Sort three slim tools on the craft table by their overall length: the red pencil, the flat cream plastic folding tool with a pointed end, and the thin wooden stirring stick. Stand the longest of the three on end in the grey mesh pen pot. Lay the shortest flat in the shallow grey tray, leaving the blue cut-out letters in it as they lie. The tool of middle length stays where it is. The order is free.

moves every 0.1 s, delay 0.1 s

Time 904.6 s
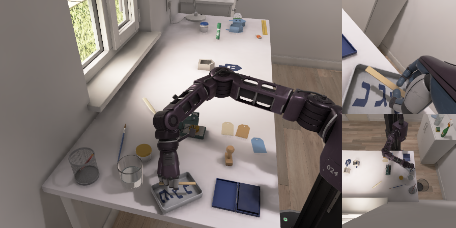C537 R499672388508600500500500400001t515529591i516547591m506537556r492535549l482535545e540622457

Rt501506497
Rm500501499r500501499
Rt501505498i500496498
R500504499501502500500t501504498
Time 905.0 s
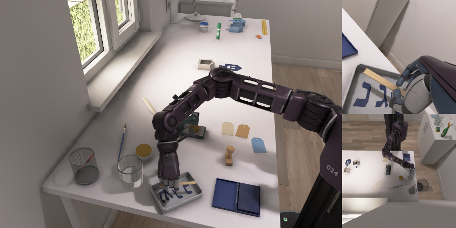C537 R499673388509600499500499400001t514529591i516547592m506537554r491535548l482535544e540622457

R500510499501503499500i500497498m500500501r500499501l500500501
R500518498500503498500t501503498m500499502
R500521499m500499503r500499502l500499502e498506497
R500519499500501500500e498504497
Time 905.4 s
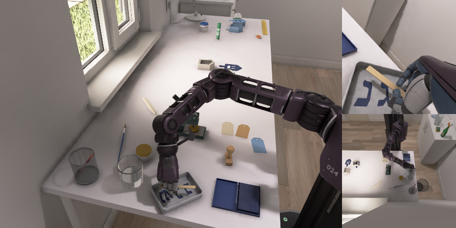C537 R499677387511599500497500400001t515528591i516547591m506537555r491535549l482534545e539624456

R501513499500501500500t500505498
R501508499t500506498i501496498m500500499l501500499
R501504500t500506497i501495497m500500498r500501498l501501498
hold
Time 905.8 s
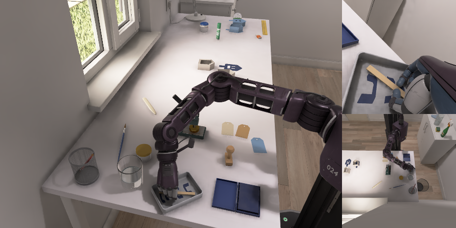C537 R499684387511599499496500400001t515529591i516547591m506537556r491535550l482534545e539626455

Rm500501498
Ri501496498
hold
Rt500504498i500497498
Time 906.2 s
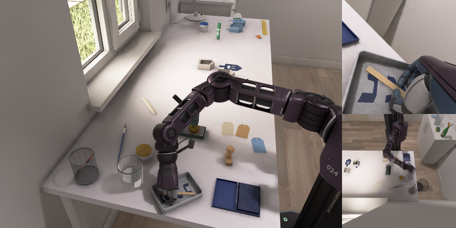C537 R499684387511599499496500400001t515529591i516547591m506538554r492536548l482535544e539626455

Rt500501500i500499500
Rt500498500i500501500
Rt500496500i499503500
Rt500494500i499506500
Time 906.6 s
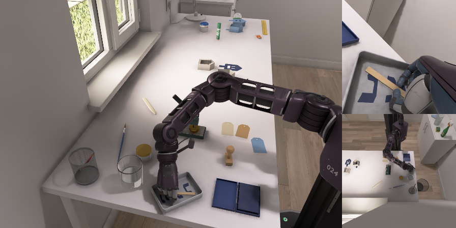C537 R499684387511599499496500400001t515528591i516547592m506538554r492536548l482535544e539626455

Rt500497500i499506500m500499504r500500501l500499501
Rm500500505r500500503
Rm499500505r500498505l500499505
R500499499i500501500m499500505r500499503l500499504
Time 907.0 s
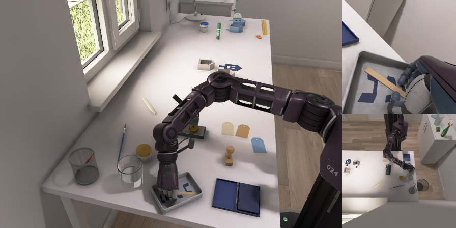C537 R499684387511599499496500400008t515524591i515553591m506537558r492535550l482534545e539626455

R500496499
R501491499m500500502r500500502
R502484500m500500501r500499502l500500502
R502479500500500501500r500499502
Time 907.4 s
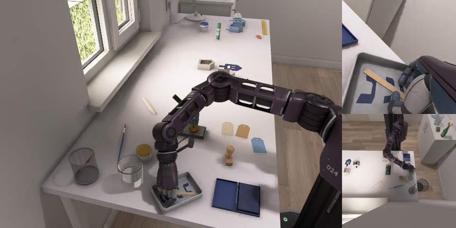C537 R499681387511599499496500400009t514524591i515554592m505537562r492534553l482533549e539624456

R504475501499500504500
R507473502498500507500r500500501
R512473503497500510500
R515476504496501513500
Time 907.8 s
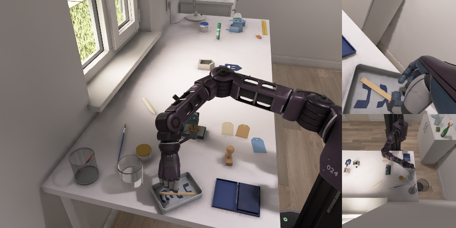C537 R500671388504600497496498400008t514524591i515554592m505537562r492533555l482533550e543621462

R517477505496501515500
R518478505495500516500
R517478504495500516500
R517478504495501517500
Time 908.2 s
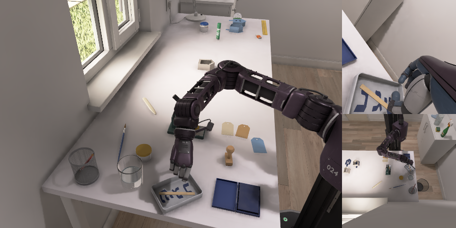C537 R507661390481598491496490401008t514524591i515554592m505537562r492534555l482533550e552622473

R518479504495501516500
R518480504495500516500
R516481504496500515500
R513484503496500512500
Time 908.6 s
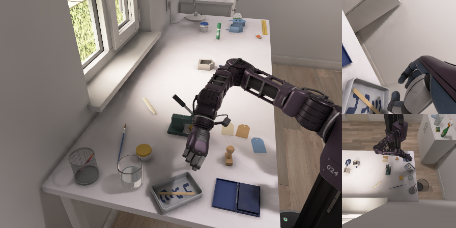C537 R513652392458589484499482402008t514524591i515554592m505537562r492534555l482533550e560625480

R509489502497500508500
R505494501498500505500
R502497499
hold
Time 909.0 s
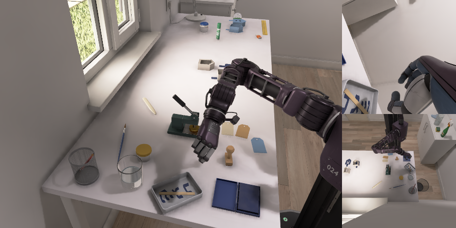C537 R516648393449584481501478402008t514524591i515554592m505537562r492534555l482533550e563626483

hold
hold
hold
hold
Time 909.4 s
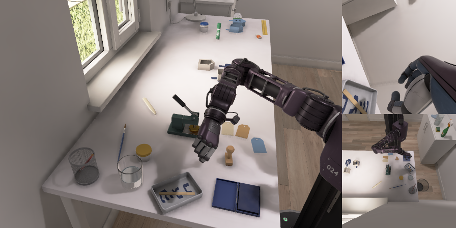C537 R516647392448583481501478402008t514524591i515554592m505537562r492534555l482533550e563626483

hold
hold
hold
hold
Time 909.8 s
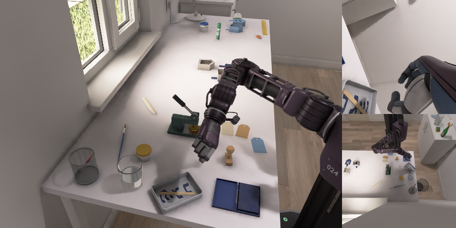C537 R516647392448584481501478402008t514524591i515554592m505537562r492534555l482533550e563626483

done
